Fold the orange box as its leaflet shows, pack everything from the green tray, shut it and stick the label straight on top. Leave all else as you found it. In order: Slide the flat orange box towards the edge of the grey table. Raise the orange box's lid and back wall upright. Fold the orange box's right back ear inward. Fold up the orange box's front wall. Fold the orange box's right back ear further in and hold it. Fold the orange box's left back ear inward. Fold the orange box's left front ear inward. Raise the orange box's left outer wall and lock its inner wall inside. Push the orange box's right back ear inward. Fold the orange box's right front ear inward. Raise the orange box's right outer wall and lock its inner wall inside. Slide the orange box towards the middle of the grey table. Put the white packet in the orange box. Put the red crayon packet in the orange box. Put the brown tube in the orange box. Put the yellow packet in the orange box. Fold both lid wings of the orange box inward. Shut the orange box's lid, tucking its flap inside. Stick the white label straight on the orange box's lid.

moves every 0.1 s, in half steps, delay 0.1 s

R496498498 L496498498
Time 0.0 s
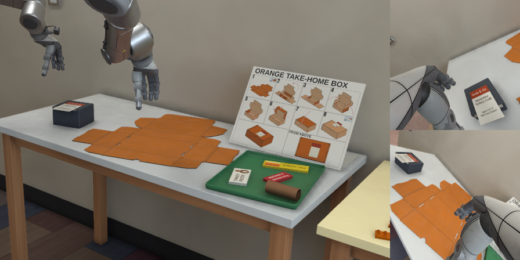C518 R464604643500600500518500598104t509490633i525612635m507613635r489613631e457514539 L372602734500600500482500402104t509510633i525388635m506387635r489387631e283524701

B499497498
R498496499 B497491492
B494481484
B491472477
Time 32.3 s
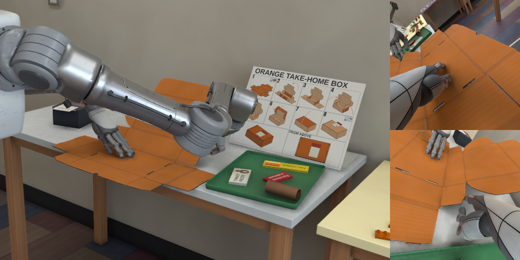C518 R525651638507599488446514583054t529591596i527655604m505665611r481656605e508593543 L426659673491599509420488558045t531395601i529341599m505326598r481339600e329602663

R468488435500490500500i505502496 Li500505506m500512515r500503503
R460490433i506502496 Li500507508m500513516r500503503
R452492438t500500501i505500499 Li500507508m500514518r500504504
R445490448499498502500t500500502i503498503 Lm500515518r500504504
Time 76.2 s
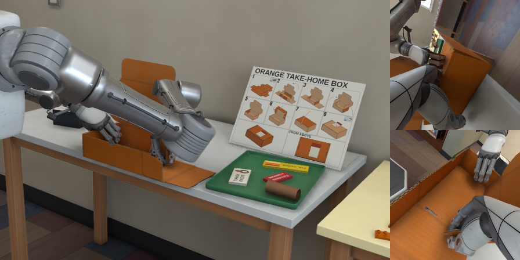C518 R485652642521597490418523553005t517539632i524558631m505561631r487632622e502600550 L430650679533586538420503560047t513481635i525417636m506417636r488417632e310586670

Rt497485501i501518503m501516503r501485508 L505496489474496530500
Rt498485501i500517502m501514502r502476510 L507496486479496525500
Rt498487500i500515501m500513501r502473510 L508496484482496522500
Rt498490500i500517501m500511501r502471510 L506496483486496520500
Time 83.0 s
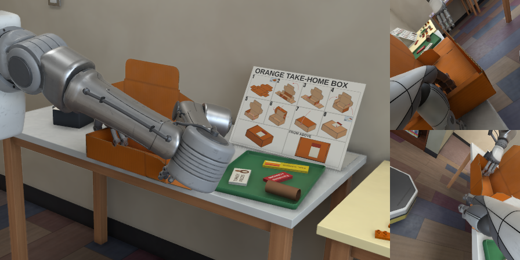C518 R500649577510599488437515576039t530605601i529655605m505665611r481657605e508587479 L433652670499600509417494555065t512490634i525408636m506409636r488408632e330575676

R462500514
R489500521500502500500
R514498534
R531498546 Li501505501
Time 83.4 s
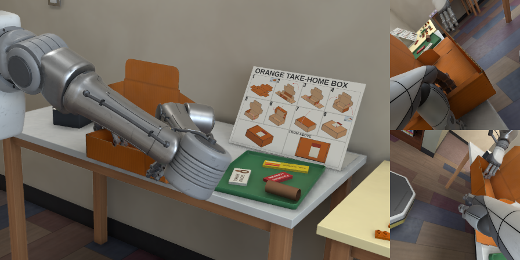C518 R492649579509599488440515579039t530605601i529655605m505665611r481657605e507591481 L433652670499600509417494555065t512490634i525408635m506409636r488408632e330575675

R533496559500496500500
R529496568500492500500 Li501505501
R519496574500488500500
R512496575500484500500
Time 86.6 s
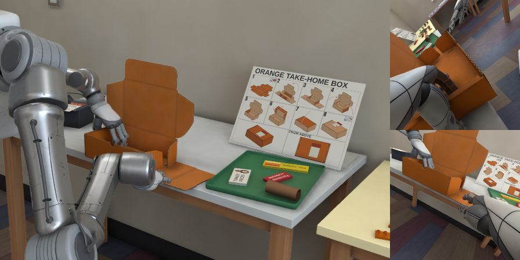C518 R465661582478590537550478584039t530605601i529655604m504665610r481657605e429634462 L432652671499600509417494555064t512490634i524409635m506409636r488408632e330575676

R488568537526544502500e332524564
R513582546530544497500e362520585
R518574540526534497500e398516583
R506542523 Li501490500
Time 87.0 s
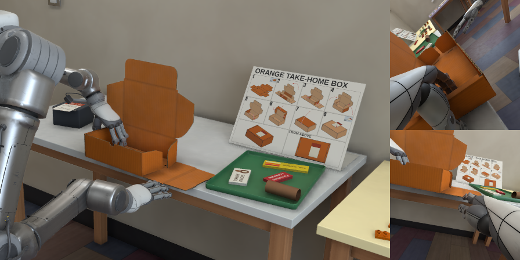C518 R465675590492581559573465558039t530605601i529655604m504665610r481657605e400638476 L432652671499600509417494555065t512490634i524408635m506409636r488408632e330575676

R500512509503504499500
hold
hold
Rt499497504i500500501
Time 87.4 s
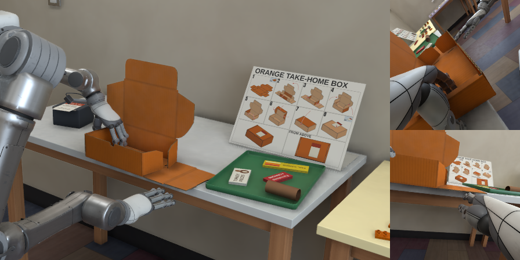C518 R466678592495579561575462554039t530605601i529655604m504665610r481657605e398638479 L432652671499600509417494555066t512490634i525407635m506409636r488408632e330575676

Rt493470524i498497503m501497502r500499501 Li501492500
Rt485427535i497493505m501490504r502499500
Rt480390520i497493504m502483503r505493502 Li501494501
Rt483390490i498492504m501484500r506487504
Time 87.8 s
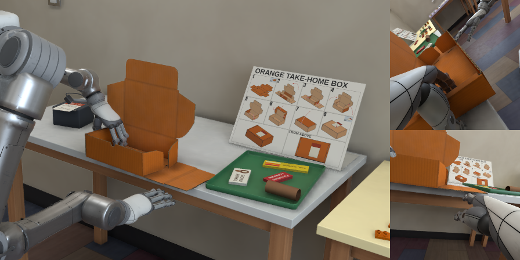C518 R466678592495579561575462554083t519554633i527649609m505657614r483655606e398638479 L432652671499600509417494555066t512490634i525406635m506409636r488408632e330575676

Rm501493497r505493500
Rt496467482m500496498 Li500495500
Rr501498499
Rm500498500
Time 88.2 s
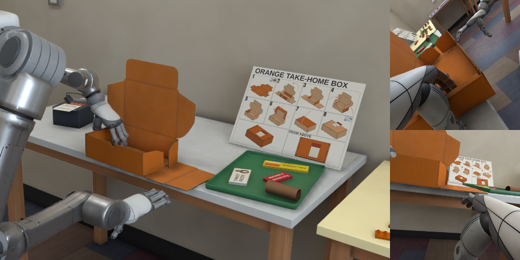C518 R466678592495579561575462554104t506464617i525643612m506645612r489646608e398638479 L432652671499600509417494555066t512490634i525407636m506409636r488408632e330575676

R499490497t501505503i500495504m500495504r500493505 Li501496500
R498472495t501508508i500491508m500492508r500492508
R496458494t501512510i500489510m500490510r500490510
R496452494498500499500t501512507i500489509m500489509r500489509 Li501497500
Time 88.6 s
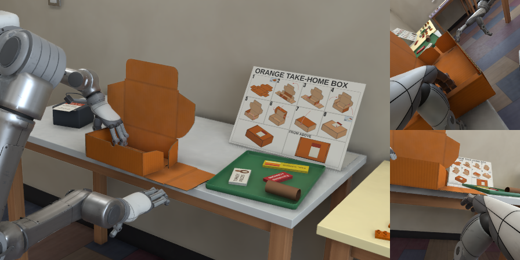C518 R465675592495579561575462554104t506466619i525638616m506639616r489638613e398638478 L432652671499600509417494555066t512490634i525407636m506409636r488408632e330575676

R500452500494498499500t501511505i500489508m500489508r500489509
R509450509486496497500t501508503i500490508m500489508r500489508e544510497
R517450515479494496500i500490507m500490507r500489507e578518501 Li501498500
R521450517475492496500i500489507m500490507r500489506e604522507
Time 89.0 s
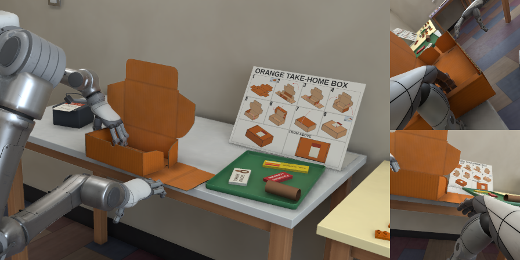C518 R465666592495582557574465557104t508480628i525624628m506625628r489624625e400638477 L432652671499600509417494555066t512490634i525407635m506409636r488408632e330575675

R522450520473492496500t500501499i500489505m500489504r500490504e619522517
R523450521471492495500t500503501i500489503m500489502r500490502e621520531
R524454523471492495500t501507504i500489501m500489501r500490501e608518552 Li500499501
R523458525473492496500t501509504i500490500m500490500r500490500e595514565
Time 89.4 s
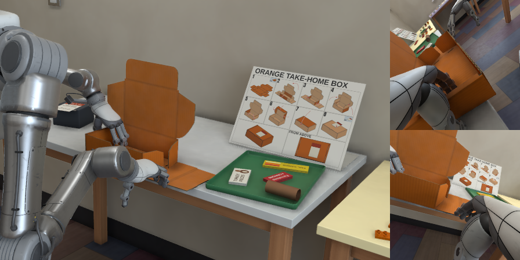C518 R470656595496591540570474566104t508484629i525610635m506610635r489610631e423643481 L432652671499600509417494555066t512490634i525407635m506409636r488408632e330575675

R523466529475492496500t501510503i500491500m500490500r500490500e586510574
R526474538478494496500t501510501i500491500m501490500r500490500e580506578
R530486544479494496500t501508500i500495500m501490500r500494500e570502579
R531496551484494496500t501508500i500495500m500495500r500495500e562498578 Li501499501
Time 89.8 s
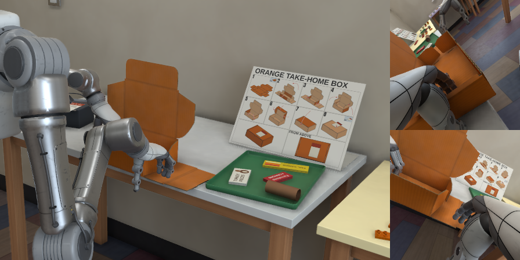C518 R476648602497598522565485574082t510498634i525595635m507595635r489595631e444645499 L432652671499600509417494555065t512490634i525408635m506409636r488408632e330575675

R532502556486496497500t501508500i500495500m500496500r500496500
R533504559486496497500t501506500
R533506559487496498500t501506500
R535508560488496496500t501506500
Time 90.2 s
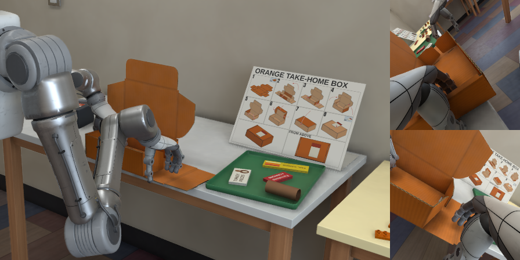C518 R483649613498599510562493578068t511506633i525590635m507590635r489591631e455643515 L432652671499600509417494555065t512490634i525408635m506409636r488408632e330575676

R535508560488496496500t500508500i500496500m500498500 Li501500501
R533508559486496497500t500502500i499500500m499500500
R527506545490498497500t500500501i500501500
R513502522496500498500t500499500m500501500
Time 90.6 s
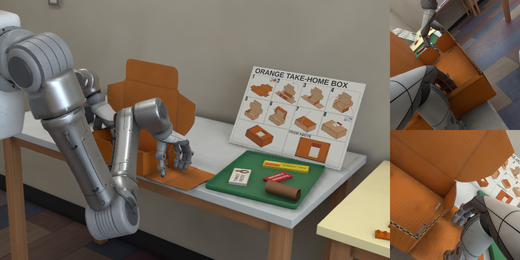C518 R489651624500600502560499580059t512513634i525588635m506589635r489591631e461641526 L432652671499600509417494555065t512490634i525408636m506409636r488408632e330575676

hold
hold
hold
Li501500500
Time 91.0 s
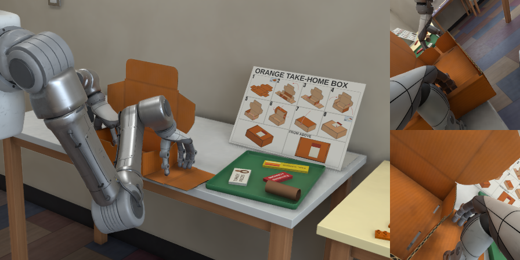C518 R491651626500600500560500580062t512512634i525589635m506590635r489591631e462640529 L432652671499600509417494555065t512490634i525408636m506409636r488408632e330575676

R496500503t500499500i500502500m500501500r500501500 Li500500499
R482500513t499495500i500505500m500505500r500504500 Li500501500
R467502526t499492500i500508500m500508500r500508500 Li500501501
R457502532t498490500i500510500m500510500r500510500
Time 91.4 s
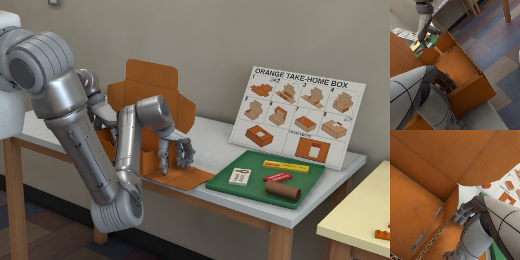C518 R488651628500600500560500580068t512509634i525593635m506593635r489594631e461640530 L432652671499600509417494555065t512490634i525408635m506409636r488408632e330575676

R457502532t498490500i500510500m500511500r500510500
R458500531t498490500i500511500m500511500r500510500e488498528
R458500531t498489499i500509500m500510500r500510500e504492524
R460500531t498488498i500512497m500509499r500510499e513488522
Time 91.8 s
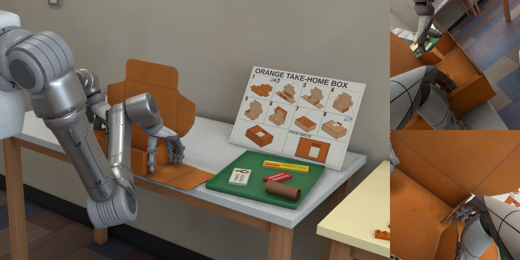C518 R480652635500600500560500580096t510495634i525608636m507607635r489607631e457640536 L432652671499600509417494555065t512490634i525408635m506408636r488408632e330575676

R461500530t499491497i500510496e508490524
R465500525t499493498i501508497e505492522
R471500522i501506498e505494518 Li501499501
R478500518i501500500m501503500e510492516
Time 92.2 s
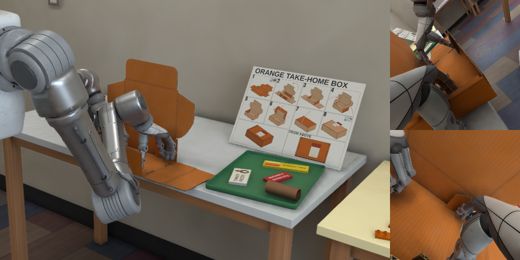C518 R472652641501600500560499580104t508486632i525618633m506613635r489615630e459638541 L432652671499600509417494555065t512490634i525409635m506408636r488408632e330575676

R479498516t500498499e510492516
R479500514i500497501m501504499e501494516
R479500514e494496517 Li501499501
R486500511m502505498
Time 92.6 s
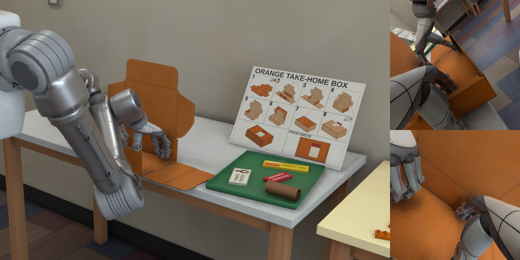C518 R468652643501600500561499580104t509488632i525615634m506612635r489615630e460637543 L432652671499600509417494555064t512490634i525409635m506408636r488408632e330575676

Rm502506498 Li501498501
Rm502507498
hold
Rm502508498 Li500497500
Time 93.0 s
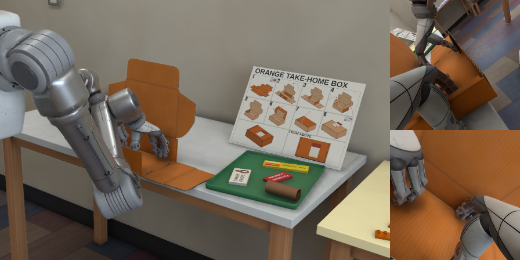C518 R467652644500600500561500580104t509489632i525614634m506612635r489615630e459637544 L432652671499600509417494555064t512490634i525410636m506408636r488408632e330575676

R501500498t500499500i500497501m501497500r500497501 Li500496500
R505500494t500504502i500494502m501492501r500493501
R512500488t501507501i500491501m501490501r500490501
R518500482t502510501i500490501m500490501r500490500
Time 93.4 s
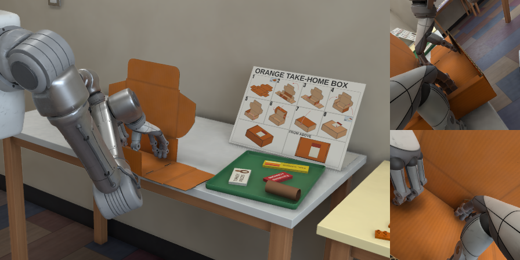C518 R468652643500600500560500580097t509494634i525608636m507605635r489608631e460637543 L432652671499600509417494555065t512490634i525409635m506408636r488408632e330575676

R523500480t502509500i500490500m500491500r500490500 Li501497501
R526500479t501509500i500490500m500490500r500490500
R529500477t501509500i500491500m500495500r500495500
R533500474t501504500i500497500m500497500r500495500 Li501496500
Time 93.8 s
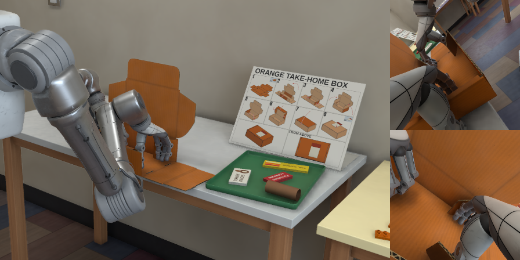C518 R472652640500600500560499580073t511505634i525595636m507594636r489597631e462637540 L432652671499600509417494555064t512490634i525409636m506408636r488408632e330575676

R539500470t501504500i500498500r500496500
R546500465t500511500i500495500m500496500 Li501495500
R552500459t502527497i499486499m500491499
R555498456t500498500i500500499m500501500
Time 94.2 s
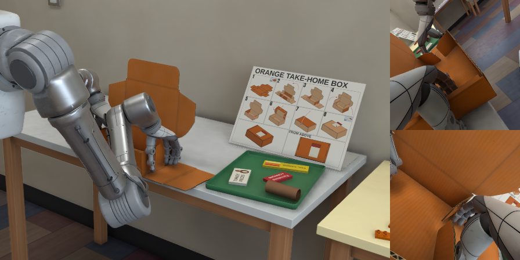C518 R482652632500600500560500580050t514521634i524586636m507588635r489592631e467637531 L432652671499600509417494555065t512490634i525409635m506408636r488408632e330575676

R548498461m500504500e529492465
R526500479i501507500
Rm500501500
R500500500
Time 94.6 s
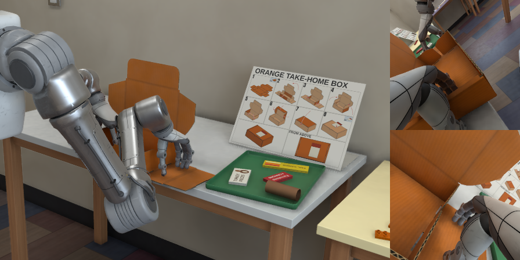C518 R489652627500600500560500580065t512510634i525591635m507592635r489592631e470636526 L432652671499600509417494555065t512490634i525409635m506408636r488408632e330575676

L500500500500500500500i500495501
hold
hold
Li500502500
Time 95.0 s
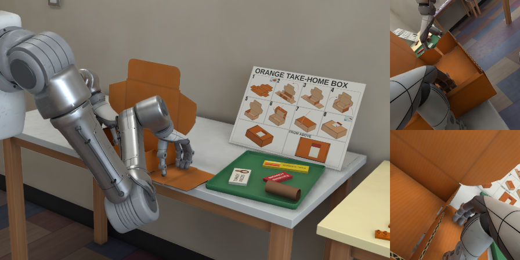C518 R489652628500600500560500580065t512510634i525591635m507592635r489592631e470636526 L433652671500600508417495555067t512490634i525405636m506408636r488408632e330575675

Li500503500
L496502498i500504500
L494510499503500504500
R498498499 L492520498506500505500i500504500
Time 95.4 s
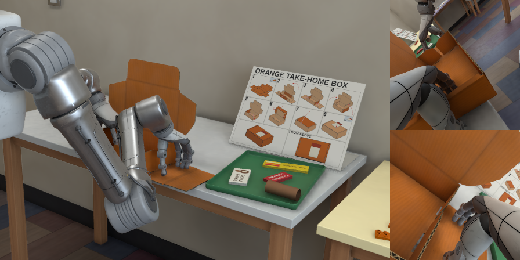C518 R489652627500600500560500580065t512510634i525591635m507592635r489592631e470636526 L432652671499600509417494555066t512490634i525406636m506408636r488408632e330575676

L492522498506500505500
R498500499
Li501505500
hold
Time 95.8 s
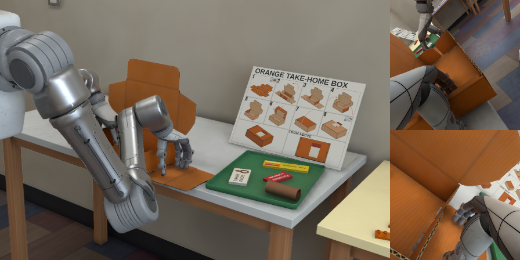C518 R488652627500600500560500580065t512510634i525591635m507592635r489592631e470636526 L432652671499600510417494555066t512490634i524406635m506408636r488408632e330575675

R499500497t500499500i500501500m500501500r500501500 Li501506501
R487496476505502503500t499495500i500505500m500505500r500505500
R474492449512504504500t499492500i500508500m500508500r500508500
R467490432514504503500t498490500i500510500m500510500r500510500 Li501507501
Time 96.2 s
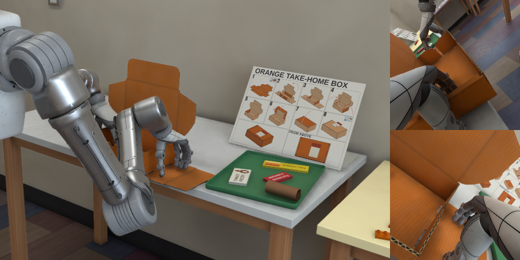C518 R487651624499600503561498579072t511507634i525595635m507595635r489596631e469637524 L432652671499600509417494555066t512490634i524407635m506408636r488408632e330575675

R466492429514504503500t498490499i500510500m500510500r500510500
R465492431514506503500t498490499i500510500m500510500r500510500
R467492432514506503500t498490498i500509499m500511499r500510499 Li501507501
R466496434514506503500t499490497i500510497m500511497r500510497 Li501508501
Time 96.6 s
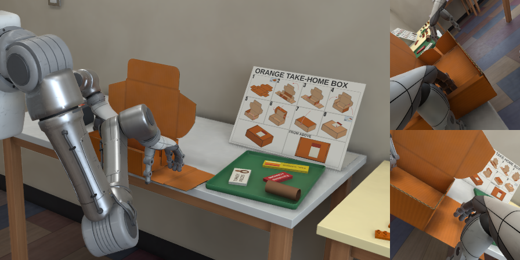C518 R480649610498599514564490576099t509494633i525609635m507608635r489609632e461641507 L432652671499600509417494555066t512490634i524407635m506408636r488408632e330575675

R467500437514504503500t499489495i500510495m500511495r500510495e451502413
R467510446519506503500t499489495i500511494m500510494r500510494e441498412
R469522455522508504500t499489495i500511493m500510493r500510494 Li502508501
R466536465525508504500t499488495i500511492m500511492r500509493
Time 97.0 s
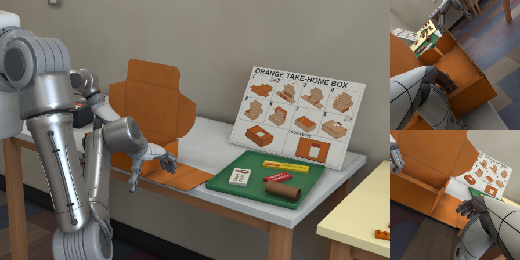C518 R473650598497596527567482572104t508480628i525622629m507623629r489623625e450642489 L433652670500600509417494555065t512490634i524407635m506408636r488408632e330575675

R466546474527508504500t499489492i499511491m500511492r500509493 Li502508501
R468552480530510506500t499489490i499511490m500511491r500509493 Li501509500
R470556480530510506500t499491491i500511490m499510490r500509492
R470558480531510504500i500508493m499508493r500509492e381482465
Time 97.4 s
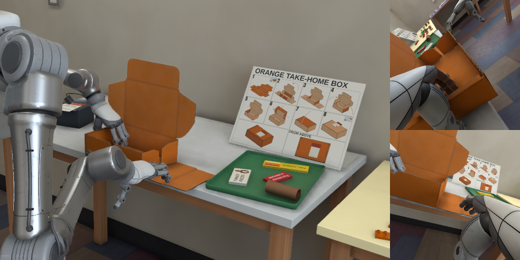C518 R467659593496589546573471563104t506465618i525636617m507637618r489635616e429640474 L433652671500600509417495555065t512490634i525409636m506408636r488408632e330576675

R469558482530510504500i500504496m500504496r500507493e394480479
R477556488523508503500e417486497
R487554498516504504500
R498552504 Li501505501
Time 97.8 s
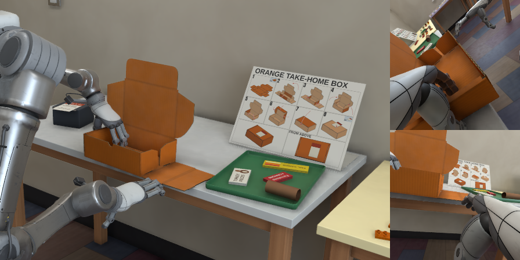C518 R461670591497579561577462552104t506461615i525642612m507642612r489643608e408636468 L432652670499600509417494555064t512490634i525411635m506408636r488408632e330576675

R504548506502502501500 Li501504501
R504530506 Li500503501
Li500502500
R500500500500500500500 Li500501500
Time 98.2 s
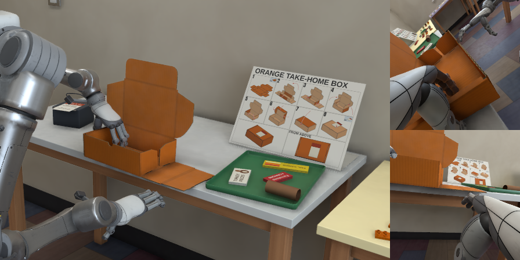C518 R462679592497578563577462551104t506461615i525642612m507642612r489643608e402637473 L432652670499600509417494555063t512490634i525412636m506408636r488408632e330575675

Li500501500
R502500501 Li500500501
R514498521
R528496543 Li500500501
R530494548 Li500499501
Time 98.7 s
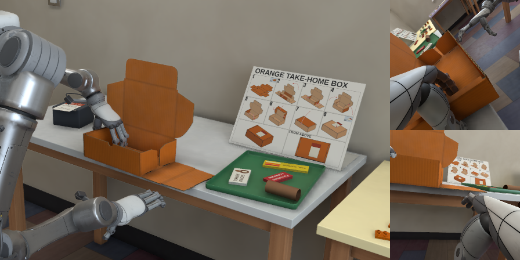C518 R463678595497578563577462550104t506461615i525642612m507642612r489643608e405639476 L432652670499600509417494555064t512490634i525411635m506408636r488408632e330575675

R525492539
R515476523501500498500 Li500498501
R510460512502500496500
R512442508505500494500
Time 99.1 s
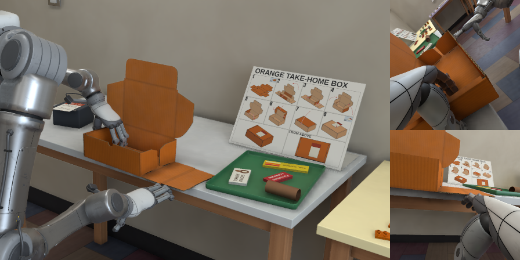C518 R468676602497578563577462551104t506461615i524642612m507642612r489643608e410642480 L432652671499600509417494555064t512490634i525411635m506408636r488408632e330575675

R519430516508498493500 Li500497501
R522424524511498492500i501502499e542506505
R518422531511498492500 Li501497501
R508426538508498493500 Li501496501
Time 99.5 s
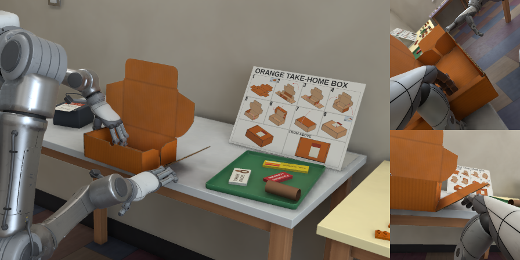C518 R471663605500574567575456549104t506461615i524641613m507642612r489643608e416642480 L432652671499600509417494555064t512490634i524410636m506408636r488408632e330575675

R498428544505498494500i502501499e544510529
R486436547504498497500e549510531
R479446547501498498500e549510536 Li502495500
R473456549e542510541
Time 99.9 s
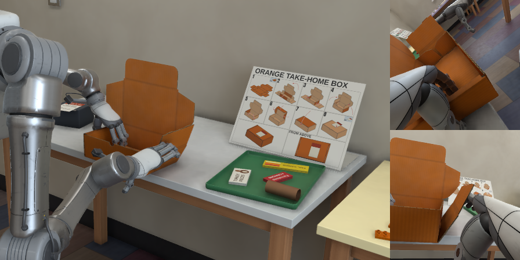C518 R471648614502571570573451548104t506461615i525643612m507642612r489643608e425644486 L432652671499600509417494555064t512490634i524410636m506408636r488408632e330575675

R470466547e537508543 Li502495500
R477478533e523506529 Li501495500
Re512502512
Li501494501
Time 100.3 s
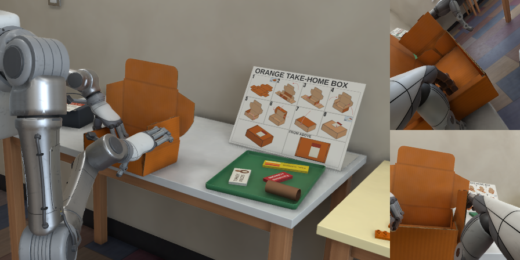C518 R466641623502571570573451548104t506461615i525643611m507642612r489643608e431646494 L432652671499600509417494555065t512490634i525409635m506408636r488408632e330575675

hold
hold
Ri501499500
R505492507495498493500t500501501i500496504m500497503r500497503
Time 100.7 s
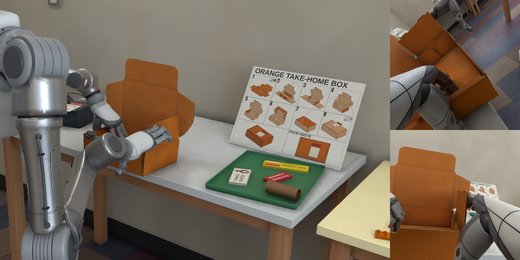C518 R466640623502571570573451548104t506461615i525643611m507642612r489643608e432646494 L432652671499600509417494555065t512490634i525409635m506408636r488408632e330575675

R513474524484492479500t501505503i500493507m500494506r500493507
R512464535475488470500t501508507i500490510m500491509r500491509 Li502494500
R504468533473488469500t501510509i500489509m500490509r500490509 Li502494500
R488486528470488470500t501512508i501489509m500489509r500490509e572490553
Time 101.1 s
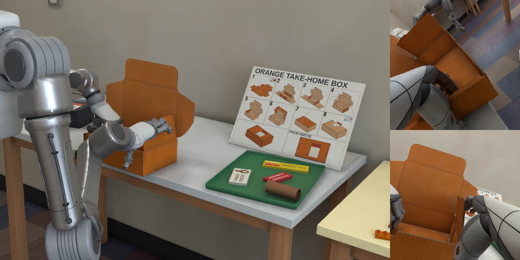C518 R468635628511579560560447560104t506469622i524632621m507633622r489633618e446645503 L432652671499600509417494555064t512490634i525409635m506408636r488408632e330575675

R472506524468484471500t501511505i501489508m500489508r500489508 Li501493501
R468526520466480470500t501509504i502489508m500489508r500489507
R476542513468476471500i502488507m500489506r500489507
R489544504469470473500t500503501i502491505m500494503r500495503 Li502492500
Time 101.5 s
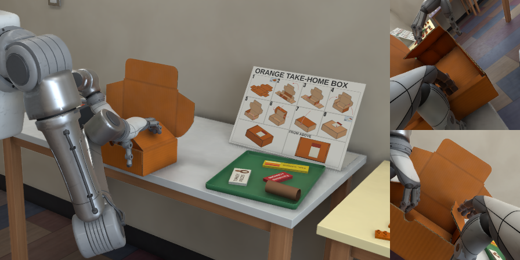C518 R463640631524587543540451578104t508482629i524622630m507619632r489619628e457643511 L432652671499600509417494555065t512490634i525409636m506408636r488408632e330575675

R505532498472466479500t500504502i501491505m500495503r500495503
R517514497475462483500t501506503m500496502r500496502e606450503
R524500501472456488500t500504502m500496502e624430510
R530496504471450490500
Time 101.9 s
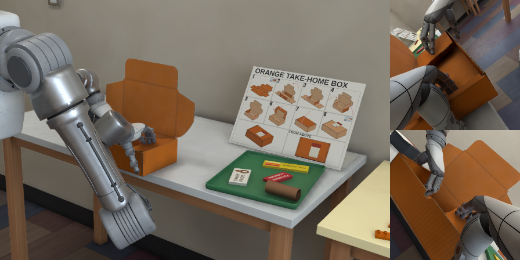C518 R465644631526591533510464593104t508487631i524613634m506614635r489614631e477633512 L432652671499600510417494555065t512490634i525409635m506408636r488408632e330575676

R530494506473448491500t500503501m500499500
R530496506477448488500t500506501i500497501m500498500
R530498506479446488500t500511502i500494502m500496501
R527500504485456490500t500516503i500490503m500494501
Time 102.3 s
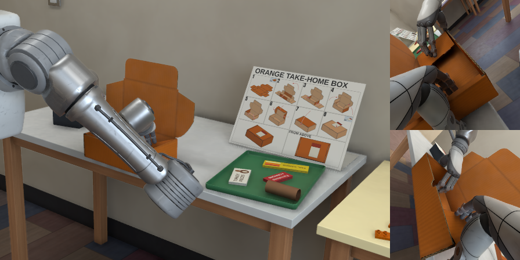C518 R471643632524593527476479595104t509492633i524612635m506612635r489613631e495619514 L432652671499600510417494555065t512490634i525409635m506408636r488408632e330575675

R516498504493478496500t499496500i500501500m500501500 Li501492501
R504500500497494501500i500503499m500503500
R500500500m500504500
Ri500502499m500502500 Li501494500
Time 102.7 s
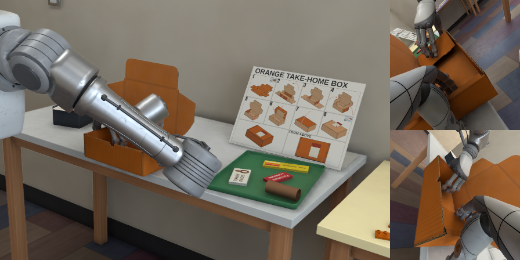C518 R473643632523594526462485591104t509490633i524612635m506613635r489613631e504607516 L432652671499600509417494555065t512490634i525408636m506408636r488408632e330575675

R505502507496492500500t501505501i501501500m500497500r500497500
R516506517493474496500t501509501m500492500r500493500
R525508526489458495500t502510501m500489500r500491500
R530508530488452496500t502510500m500502500r500490500
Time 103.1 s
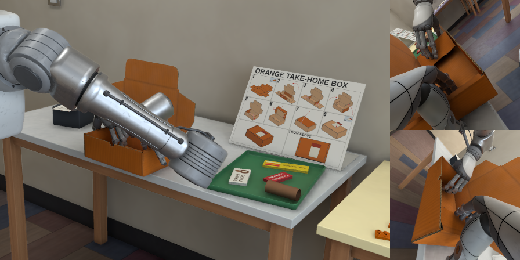C518 R475644634522594526451488586097t510497634i525613635m506608635r489608631e507602518 L432652671499600509417494555065t512490634i525408636m506408636r488408632e330575675

R531508531487454496500t502510500r500490500
R532508529487454496500t502509500r500490500
R528506525489460495500t502509500r500501500
R522506520491470496500t502510500 Li501495500
